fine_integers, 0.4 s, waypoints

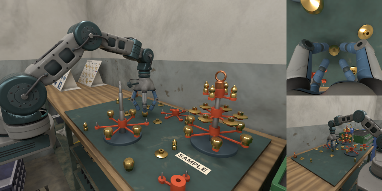R 576 -145 64, 0 0 -100, 65 76 0, 45, tips 0 -32 157, 33 0 158, 0 32 157, -32 0 158. Base. Camera 87 -739 339, 61 75 -26, 78 -63 -1
57550,-14548,6438,-10816,-29476,59,4550,0,-3224,15743,3250,0,15781,0,3226,15708,-3226,0,15775,0,0,0

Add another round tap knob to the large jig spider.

57563,-14634,4490,-10850,-29570,-64,3596,0,-2724,15743,2650,0,15781,0,2826,15808,-2626,0,15775,3,0,-2
